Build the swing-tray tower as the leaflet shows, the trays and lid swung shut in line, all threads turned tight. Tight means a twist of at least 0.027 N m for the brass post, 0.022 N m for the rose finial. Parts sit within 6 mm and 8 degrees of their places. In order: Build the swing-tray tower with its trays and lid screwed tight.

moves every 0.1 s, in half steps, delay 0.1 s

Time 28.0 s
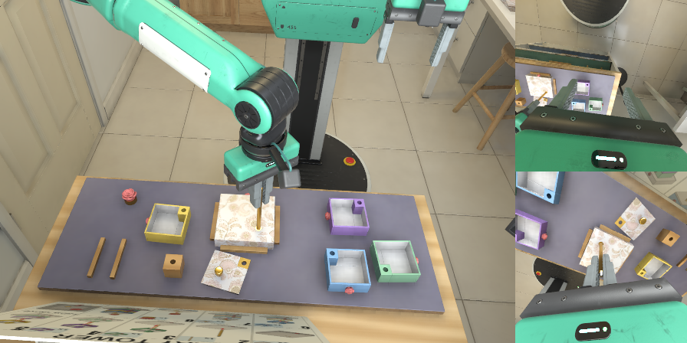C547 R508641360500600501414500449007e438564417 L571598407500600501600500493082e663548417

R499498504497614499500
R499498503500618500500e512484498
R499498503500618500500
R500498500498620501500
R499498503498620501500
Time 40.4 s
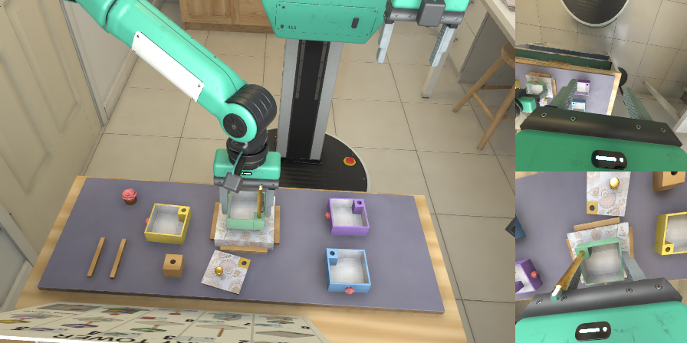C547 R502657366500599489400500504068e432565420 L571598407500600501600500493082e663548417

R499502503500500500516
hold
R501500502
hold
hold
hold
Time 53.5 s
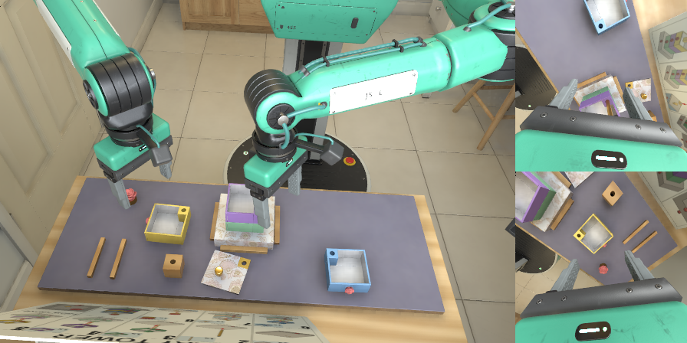C547 R461642364500600500450500413081e411565438 L520644357511599494457500410082e601580394

R537548497500438500500 L552506479500400506500e535518498
R527536497498458501500 L551506478501400508500e535516498
R515526501498476501500 L549508476498400507500e540514501
R508514504500490500500 L549508476498400507500e542516500
L549506476496400506500e543508502
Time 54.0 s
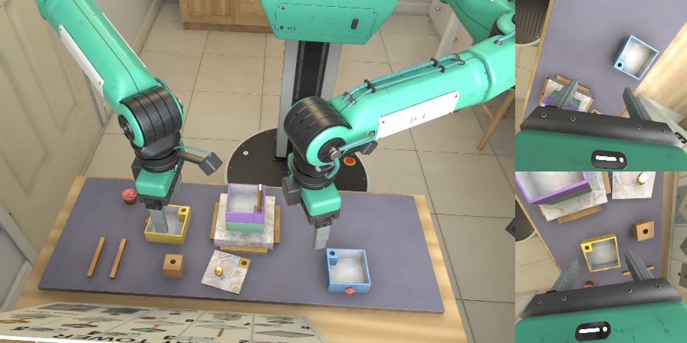C547 R467653363500600500489500401081e414569434 L533646351506600503544500410082e612583394

R501500504500500500500 L551514476496400506500e541510502
L548512474495402504500
L547514477495410504500
R503496501 L541516479494420502500
L531516485496442501500
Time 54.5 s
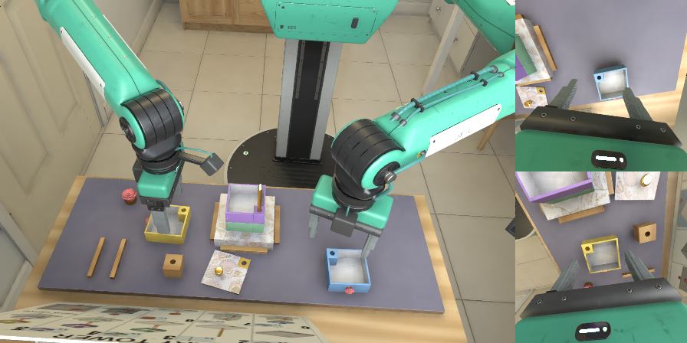C547 R467653363500600500490500401081e413569434 L545650344500600502597500475082e623585395

L518514491498464501500
L510508499498484501500
hold
hold
L501498502
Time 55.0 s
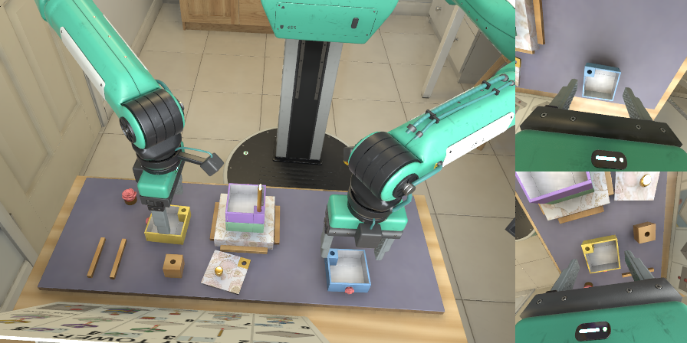C547 R468653363500600500490500401081e414569434 L548653342499600500600501498082e625587395

R501500502500500500497
R501510502500498500496
R498522501
R498536501500498500500
R500544500500498500500
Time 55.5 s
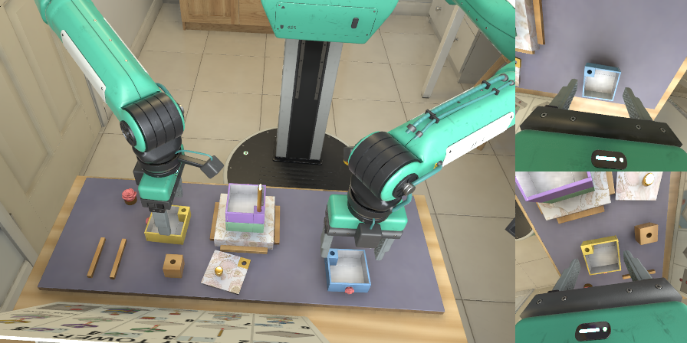C547 R467655363500600500490500400077e414571433 L548653342499600500600501498082e624587395

R501540502
R501526502
R501512502
hold
hold
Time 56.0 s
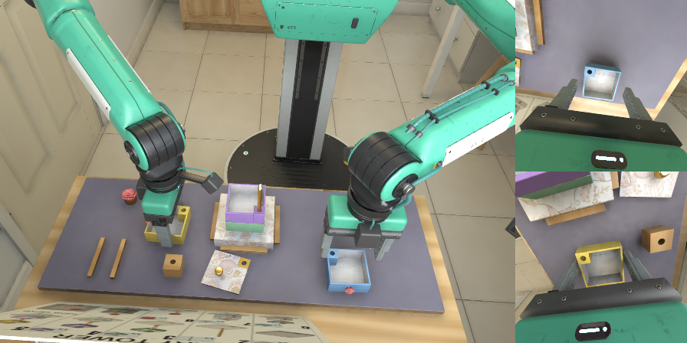C547 R467664363500600500491500400077e414575432 L548653342499600500600501498082e624587395

R503496503500500500497
R503496503500500500496
hold
R501498502498500501497
hold
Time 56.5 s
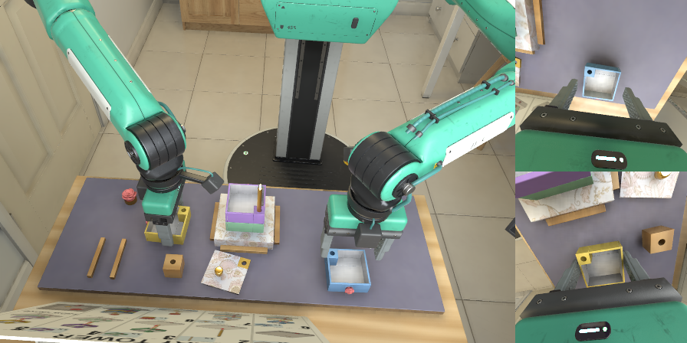C547 R467664363500600500491500400070e414575432 L548653342499600500600501498082e624587395

R501498502500500500497
hold
hold
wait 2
R503484501
R505468502500504500500
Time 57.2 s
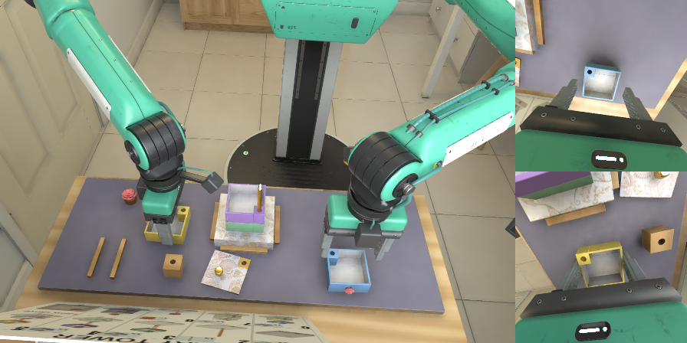C547 R467664363500600500491500400069e414575432 L548653342499600500600501498082e624587395

R517446505499516498500
R529432509499532496500e504468501
R542424511499550496500e508462499
R553424513498562494500e513462495
R560432515498570494500e515464495
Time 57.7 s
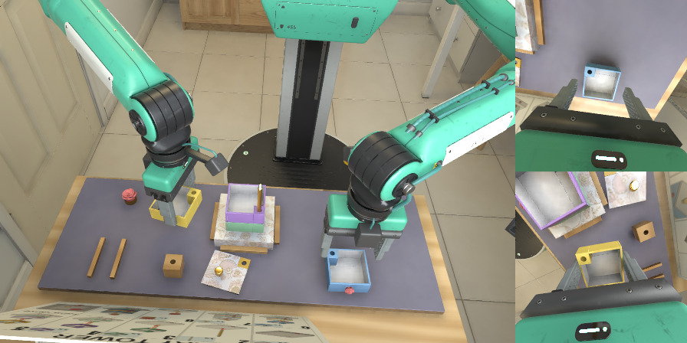C547 R474649364502600498464499407069e414568433 L548653342499600500600501498082e624587395

R563434516497574492500e520464491
R563440516495574493500e522466490
R565442515494576494500e526462489
R564446513494578496500e531460487
R562448514494576496500e537458485
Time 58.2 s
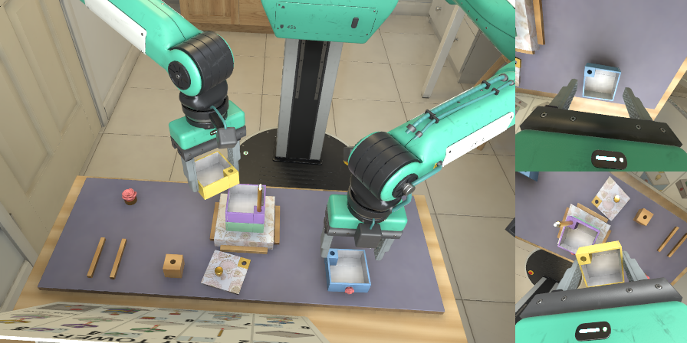C547 R490633367504600492414499449069e418558432 L548653342499600500600501498082e624587395

R556454514495570498500
R549464512495562498500
R536482511497544497500
R524494507497528499500
R510500503498514501500
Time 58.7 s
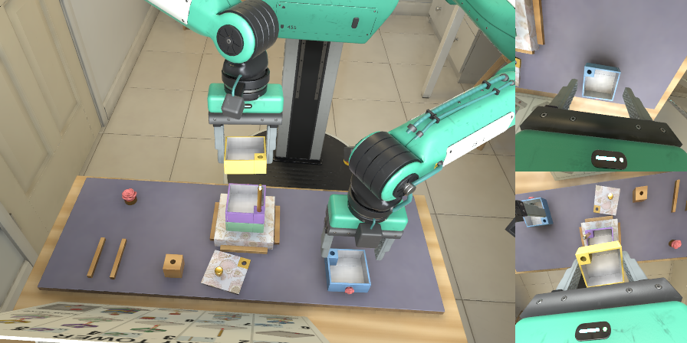C547 R502625370500599486400500499069e427548429 L548653342499600500600501498082e624587395

hold
hold
hold
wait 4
R499502492500502500500
R497506480
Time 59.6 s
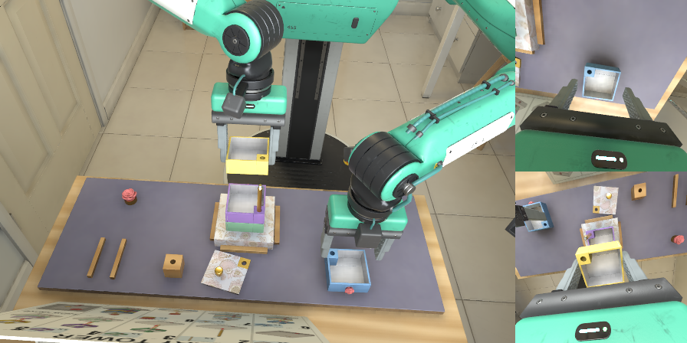C547 R502625370499599486400500503069e428548428 L548653342499600500600501498082e624587395

R498508477
R500508481
R500506489
R501508496
R500510500
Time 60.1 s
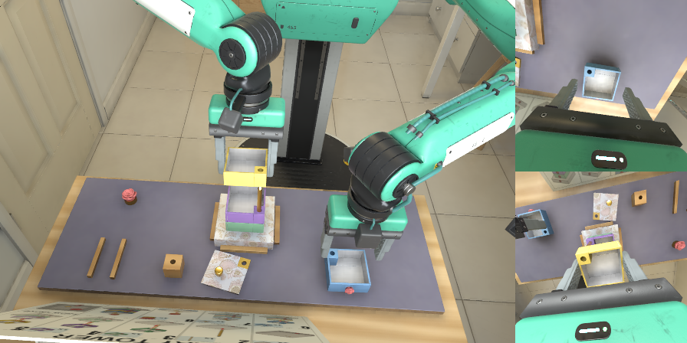C547 R502627365499599486400500504069e429550426 L548653342499600500600501498082e624587395

R501510502
R501508502502502499500
R503508501508502499500
R502508499516500498500
R502510499523498500500
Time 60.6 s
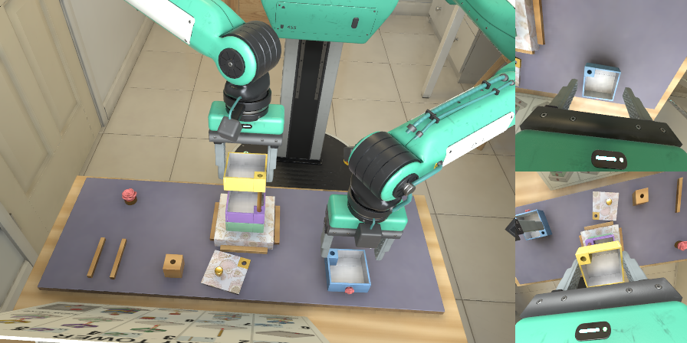C547 R502630364500599488400500505069e430552425 L548653342499600500600501498082e624587395

R500506500517500500500
hold
hold
hold
hold
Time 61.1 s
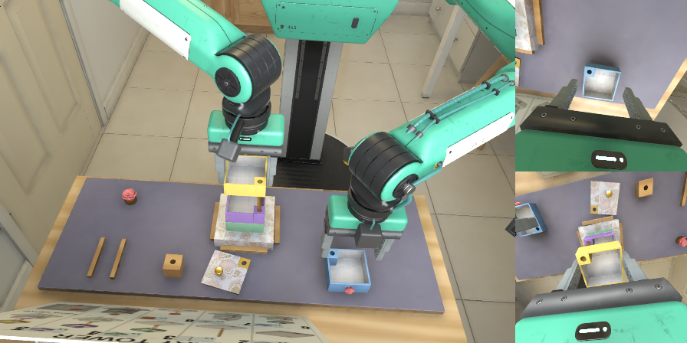C547 R502631364500600500400500504069e432554423 L548653342499600500600501498082e624587395

R501520502
R501542502e509518488
R501554502
R501548502498500501500
R501534502
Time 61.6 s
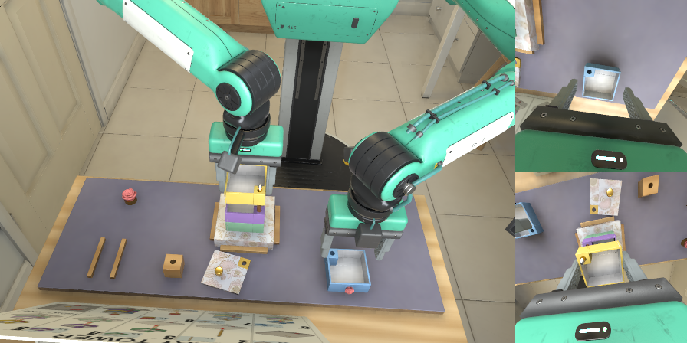C547 R502639364500600500400500504069e433557422 L548653342499600500600501498082e624587395

R501518502
R501508502
R501504502500500500515
hold
hold
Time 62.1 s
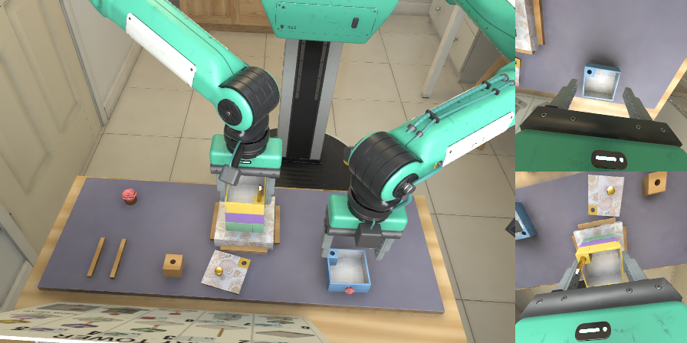C547 R502644364500600499400500504075e433559421 L548653342499600500600501498082e624587395

hold
hold
hold
R501482508 L501510502500498500497
R500468513 L501524502500498500496e491510499
R500460513 L501540504500498500500e491516499
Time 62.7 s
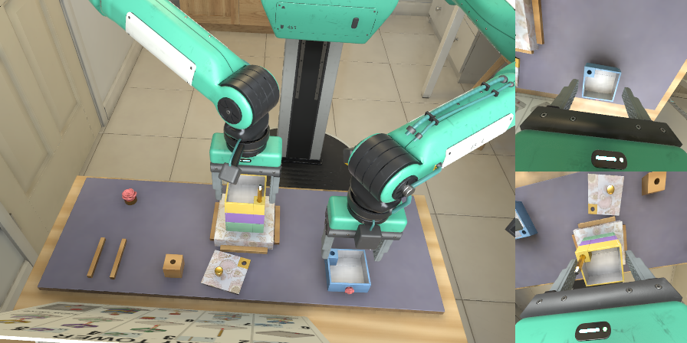C547 R502641365500600499400500504084e432558421 L548655342500600500600500499078e624588395

R499458509 L501544502
R489440504 L501540502
R470424500e484468521 L500524500500500500497
R435426497e465474534 L501512502
R402442492e449488541 L501502502498500501497
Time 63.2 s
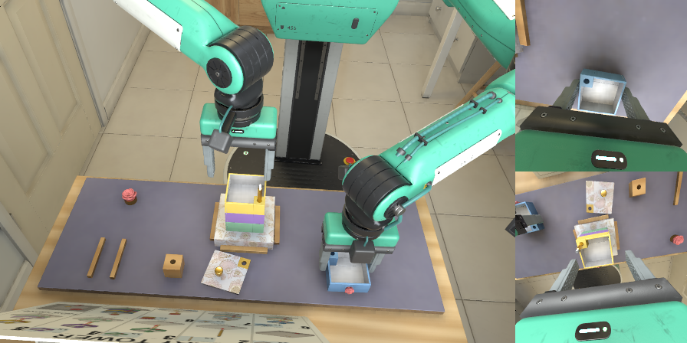C547 R497628366500600499400500504084e430553425 L548664342500600501600500499075e623591395

R379468488e440506547
R369486485e441516544 L501496502500500500497
R365496484e447522542 L501498502
R365496484e453520540
R376496486501500502500 L501498502500500500497
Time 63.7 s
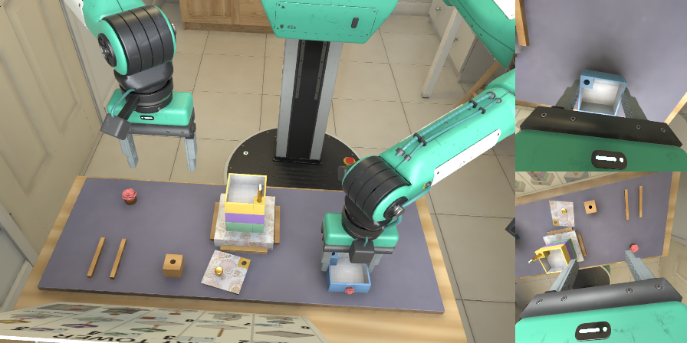C547 R465622362500600499400500504084e414553438 L548664342500600500600500499070e623591395

R390494488
R418496491
R449496495
R480496497
R496496499500500500500
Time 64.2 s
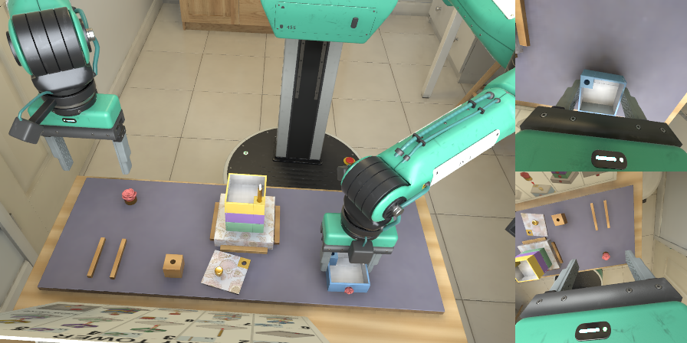C547 R442621359500600500400500504084e407557446 L548664342500600500600500499069e623591395

R501498502
hold
hold
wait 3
R503496503
R505496502
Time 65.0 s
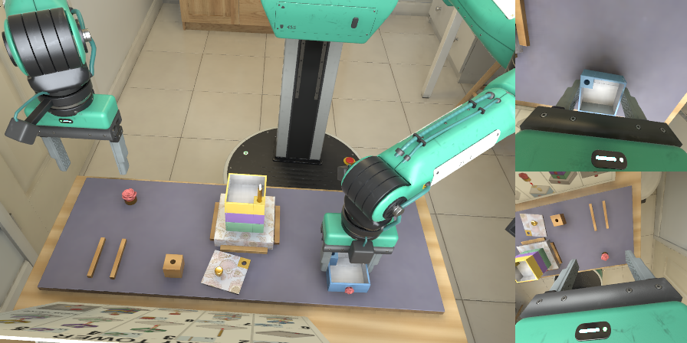C547 R442621359500600500400500504084e406557446 L548664342500600500600500499069e623591395

hold
hold
hold
L501482504
L501462504500502500500
L499430504500508500500
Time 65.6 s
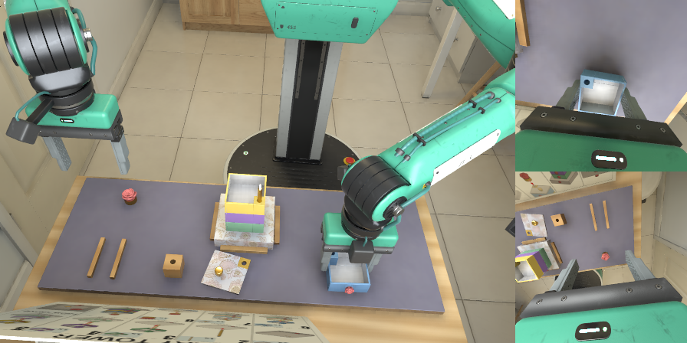C547 R442621359500600500400500504084e407557446 L548663342500600500600500499069e623591395

L494408508500518500500
L484394514502538499500
L473394520502556499500e478446497
L464408525504572499500
L461424529504584499500
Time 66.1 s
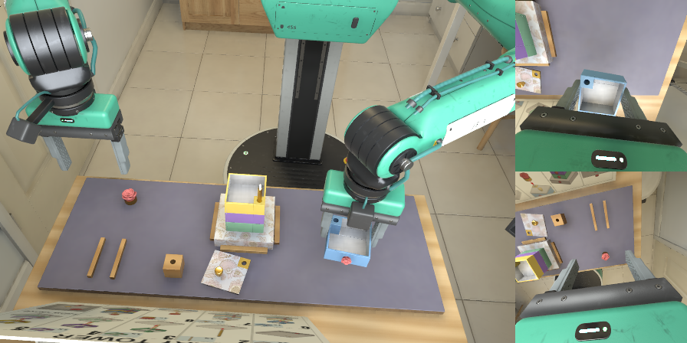C547 R442621359500600500400500504084e407557446 L544640344500600501597500474069e622580395

R503496501 L458442530503592497500
L456454531503594497500e453476498
L454466531503596497500
L454472531502600495500
L454478531501600496500
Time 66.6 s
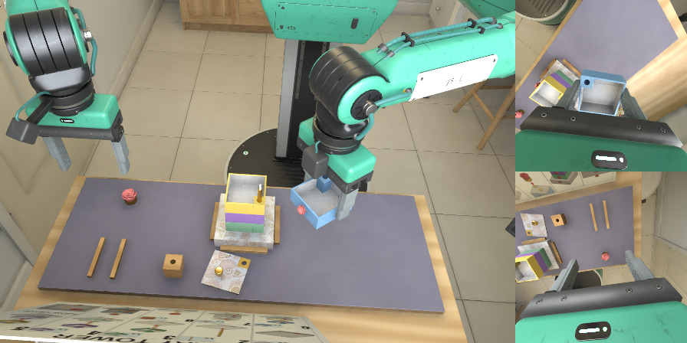C547 R442621359500600500400500504084e407557446 L533626352504600503547501412069e613573395

L452480532499600496500e453488500
L452484532499602496500e458486502
L453484529499600496500e458490502
L451488530499602496500e465496504
L451488530497602497500e467496503
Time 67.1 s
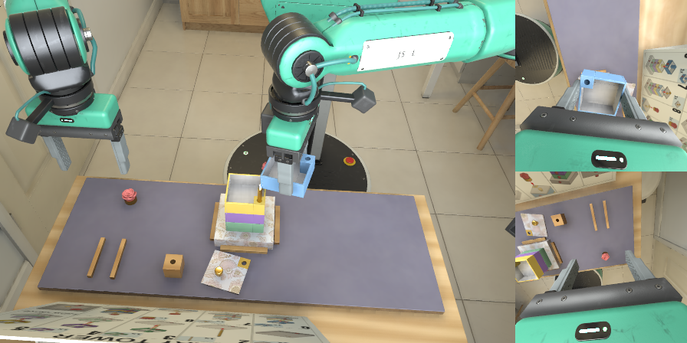C547 R442621359500600500400500504084e407557446 L520621359508600497459500409069e603570395

L451492530495600498500e469498502
L449496531495600498500e469502502
L454504527495594498500e475506502
L459514523496582499500e479512501
L474522518498556501500
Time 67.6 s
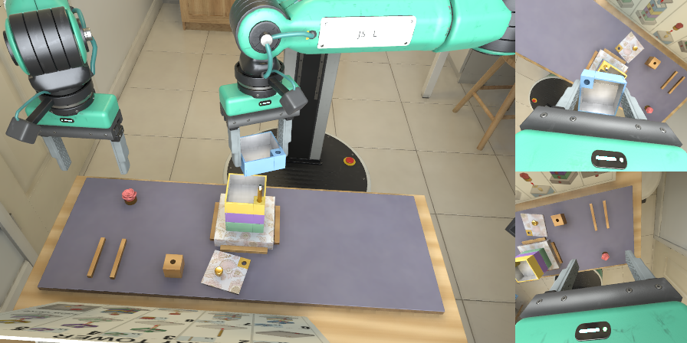C547 R442621359500600500400500504084e407557446 L506621367502599487402500483069e595569396

L487524511498530501500
L496514506500512500500
hold
hold
hold
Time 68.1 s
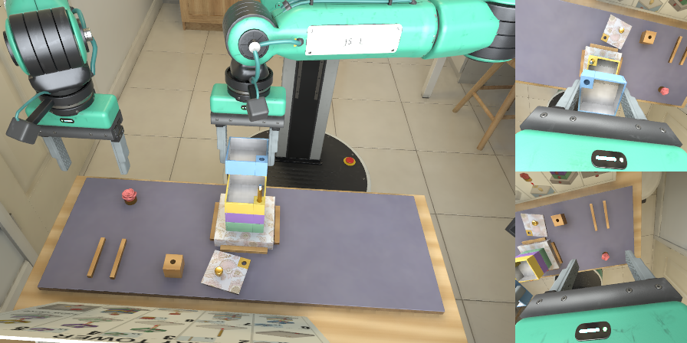C547 R442621359500600500400500504084e407557446 L502625369500599487400500503069e594572396

L501500491498502501500
L502504482
L501506478
L502506480
L502508489
L503510497
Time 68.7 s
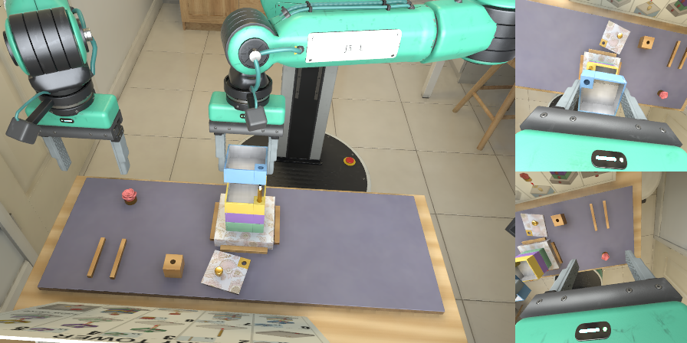C547 R442621359500600500400500504084e407557446 L502626365499599486400500504069e593573396

L503510501498500501500
L501508502
L503508501504500501500
L503508501509500501500
L502508499517500500500
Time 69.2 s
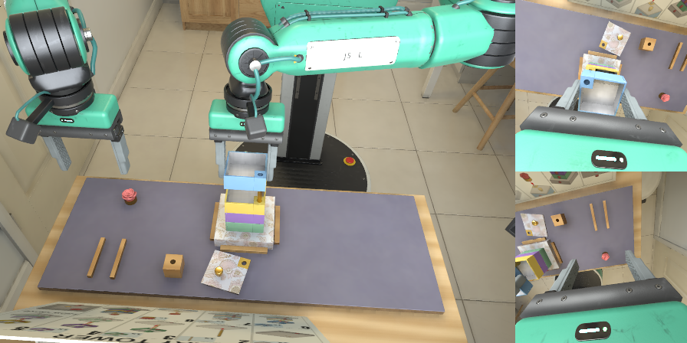C547 R442621359500600500400500504084e407557446 L502629364499599486400500504069e593575396

L502508499523500498500
L503506501516500498500
hold
hold
hold
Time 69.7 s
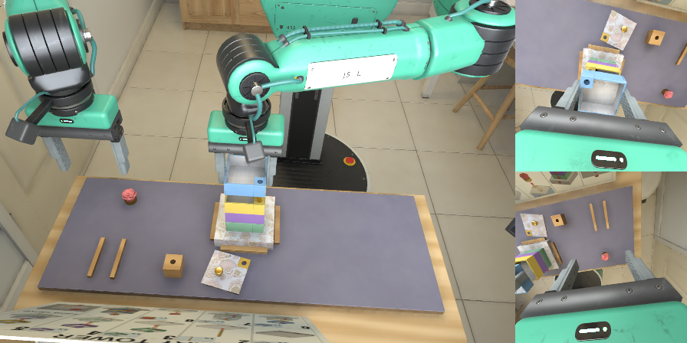C547 R442621359500600500400500504084e407557446 L502632364500600499400500504069e590578396

L501512502
L500526500
L503526501
L503516501
L503508501
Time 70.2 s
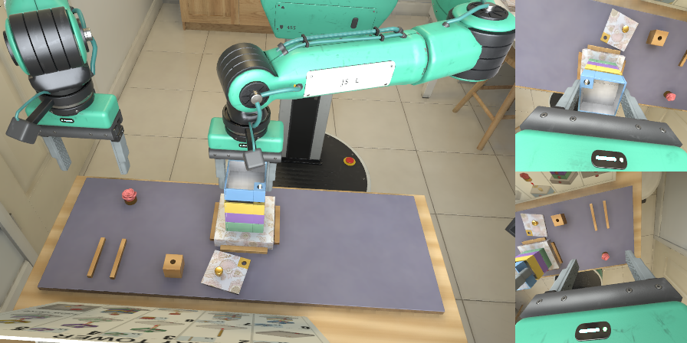C547 R442621359500600500400500504084e407557446 L502636363500600499400500504069e590581396

L501504502500500500516
hold
hold
hold
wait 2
R510502499500490500460 L503482508e498490501
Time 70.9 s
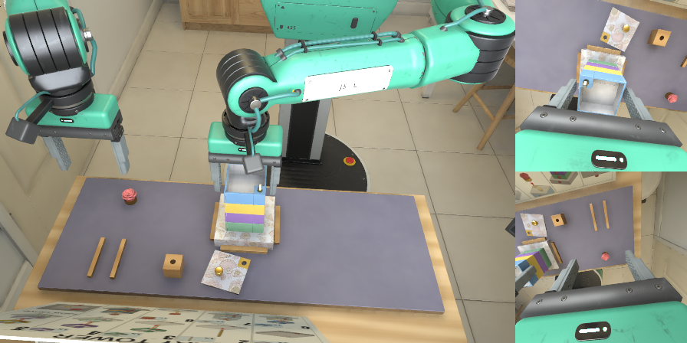C547 R442621359500600500400500504084e407557446 L502637363500600499400500504085e590581396

R520508495500478500460 L505468513e500480500
R534518488501462502461 L509464514e506480500
R547528483501444502500 L518470515e512486498
R560536477498430501500 L543470521e545488495
R565540475498422501500 L576472528e580490493
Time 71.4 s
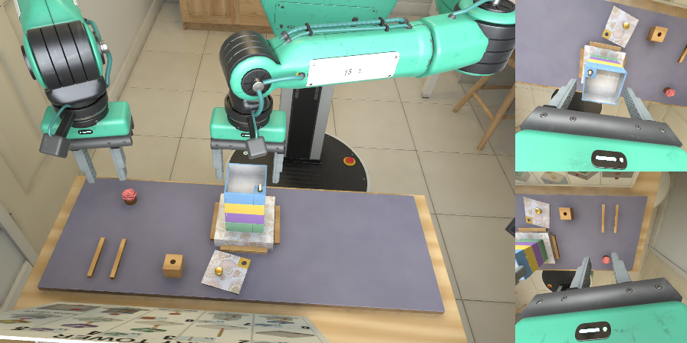C547 R448625357500600500402500478036e410558441 L503631366500600499400500504085e592577396

R570540475500420500500 L606476537e611492495
R572538475501418502500 L624478543e623492501
R567540474498418501500 L633480546e633494510
R567542474498418501500 L636482548e632498519
R565542475500418500500 L636486549e633502529
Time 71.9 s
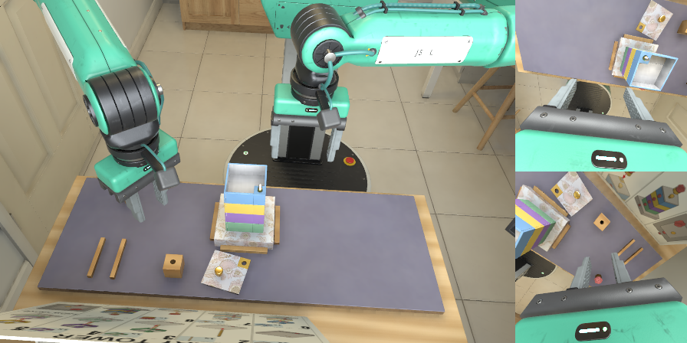C547 R465636349500600500441500419036e420564429 L530625375500600499400500504085e621574395

R570540475500418500500 L634486548e628500538
R568540476498418501500 L626490545504500499500e617500543
R567540474498420501500 L614490540
R560538477500426500500 L583492532
R552532479500436500500 L553494519
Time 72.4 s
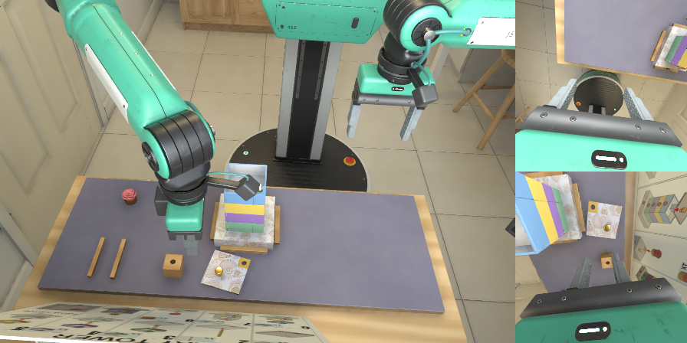C547 R484649341500600500518500402036e435574417 L565622386500600500400500504085e657574407

R537522485498452501500 L525496510
R525514491498468501500 L508498506
L501498504500500500500
R504500501500496500500
R501498502
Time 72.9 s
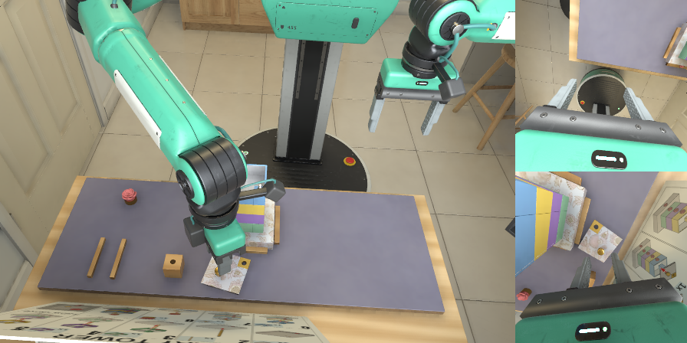C547 R491653338500600500547500412036e440577414 L570622388500600500400500504085e660574408

hold
hold
hold
R497498503 L499498503
R495498504 L496498501
hold
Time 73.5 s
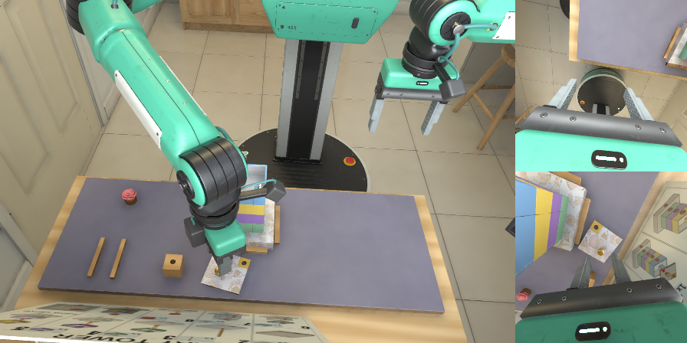C547 R491653338500600500547500412036e440577413 L570622388500600500400500504085e660574408

hold
hold
R501510502500498500497e511502494
R501524502
R501538502500498500497
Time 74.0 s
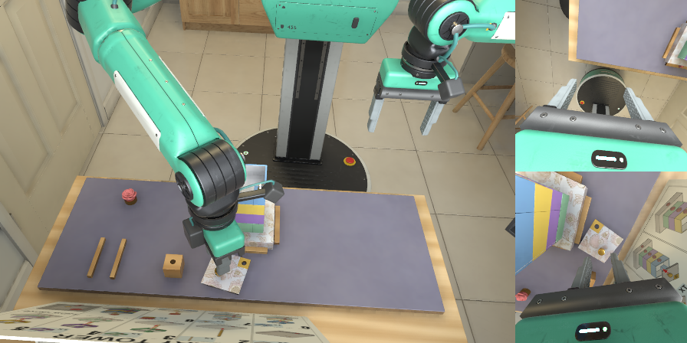C547 R491656338500600500548500412033e441577413 L569621388500600500400500504085e660574408

R501546502
R500540500498500501497
R500528500
R501510502500500500497
hold
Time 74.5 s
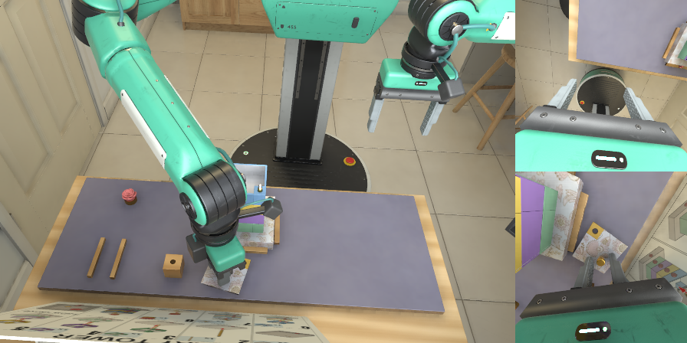C547 R491664338499600500549500413025e442581413 L569621388500600500400500504085e660574408

hold
R499500503499500498497
hold
R499498503500500500497
hold
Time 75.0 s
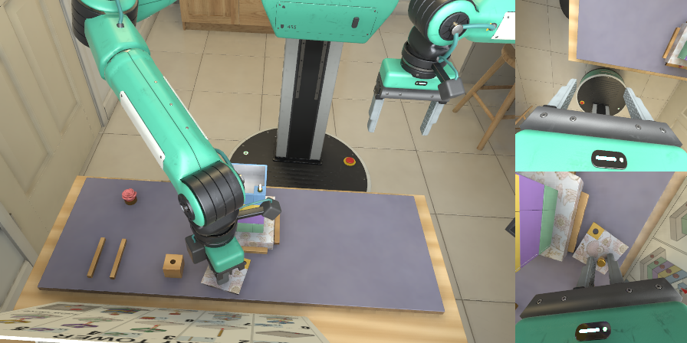C547 R491665338500600500549500413019e441582413 L569621388500600500400500504085e660574408

R501498502498500501497
R501498502
R501498502500500500497
hold
hold
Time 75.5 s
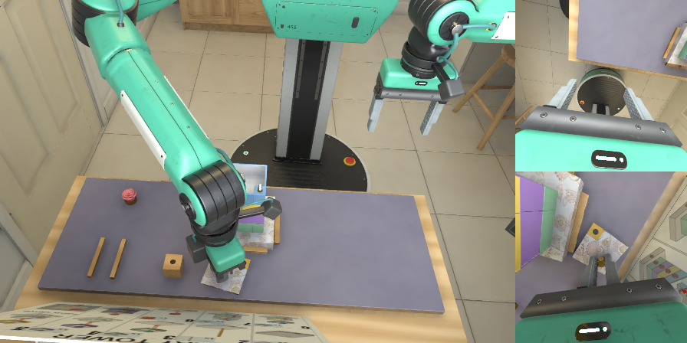C547 R491665338500600500549500413014e441582413 L569621388500600500400500504085e660574408

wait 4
R501498502
hold
hold
R500488500
R499476498
R496454489
R491436480500502500500
R489412481500508500500
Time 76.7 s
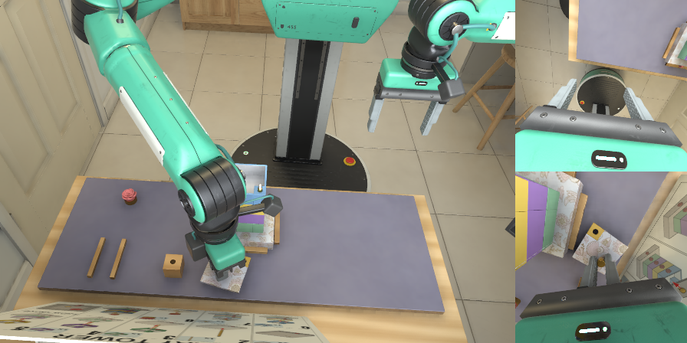C547 R491660337500600500549500413014e442580413 L569621388500600500400500504085e660574408

R490398491500516500500
R498394518500532500500
R504398547500548500500
R507400563500554500500e468432530
R509398567500556500500
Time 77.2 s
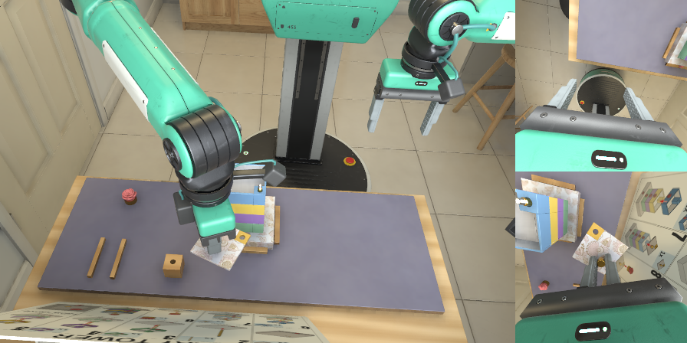C547 R490636338500600500528500404014e438568415 L569622388500600500400500504085e660574408

R511398566500558500500
R510400564502558499500
R510400564501558497500
R509402567501558497500
R509400567500556500500
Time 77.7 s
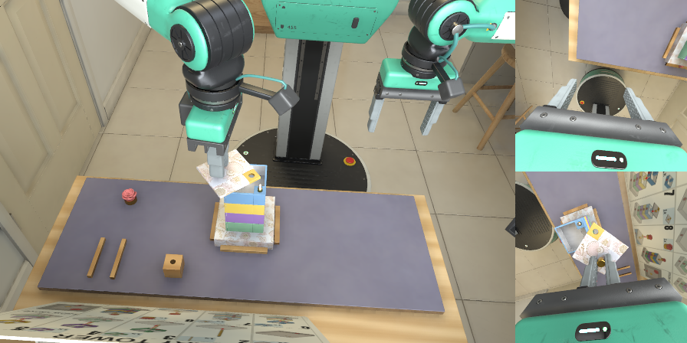C547 R492610354500600499477499403014e431551425 L569621388500600500400500504085e660574408

R511400566500556500500e494440536
R511410560502552499500e497446533
R509424554502546499500e499456528
R506456540502536499500e498474520
R504494528502526499500
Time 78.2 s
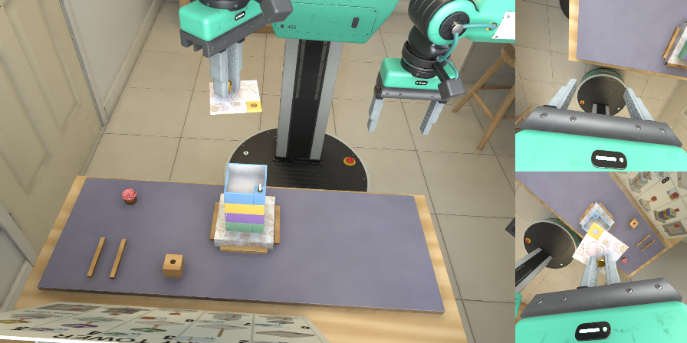C547 R495587370500600499435499424014e428537435 L569621388500600500400500504085e660574408

R502542516500514500500
R501580508500504500500
R501610502
R500624500e492548477
R500624500e495546479
